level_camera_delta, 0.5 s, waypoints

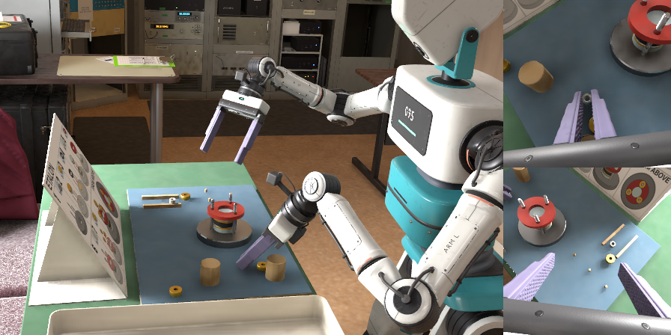R -38 616 1582, -36 81 -46, -78 1 62, 108. L 35 734 1237, -55 81 19, 33 0 94, 15. Base. Camera 766, 3 38 92, 100 -7 0

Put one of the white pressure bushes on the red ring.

R487500546502517499500 L490429552500507500493 B500500500
